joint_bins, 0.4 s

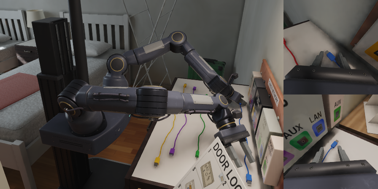R joints 9 73 45 70 58 -86 110, 693 -190 40, 53 -61 -59, -75 -66 0, 46. L joints 20 64 32 75 59 -63 108, 706 330 15, 58 56 -59, 69 -72 0, 48. Torso joints 405. Base. Camera 547 -897 610, -27 85 -44, 95 30 0

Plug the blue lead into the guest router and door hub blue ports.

128 128 128 128 128 128 128 107 127 129 128 126 129 127 128 19 128 128 128 128
